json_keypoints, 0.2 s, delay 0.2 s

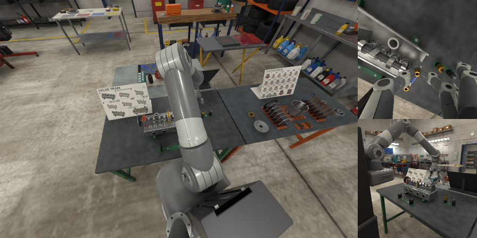R 548 -263 205, 0 0 -100, 26 -97 0, 8, tips 0 -17 176, 30 95 176, 0 14 178, -30 95 176. Base. Head -26 55. Camera 5 124 959, 52 -25 -82, -44 -90 0
{"arm": {"points": [547.8, -263.7, 325.4, 544.7, -249.9, 205.4, 552.0, -277.1, 205.4], "thumb": [0.0, -17.1, 176.2], "index": [30.3, 95.0, 176.2], "middle": [0.0, 14.3, 177.9], "ring": [-30.3, 95.1, 176.4]}, "base": [0.0, 0.0, 0.000], "head": [-0.459, 0.957]}

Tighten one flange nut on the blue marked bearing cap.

{"arm": {"points": [546.3, -263.8, 325.5, 553.1, -256.1, 205.6, 540.7, -271.8, 205.5], "thumb": [0.0, -8.8, 173.1], "index": [30.3, 94.9, 176.3], "middle": [0.0, 3.8, 173.9], "ring": [-30.3, 94.9, 176.5]}, "head": [-0.457, 0.958]}
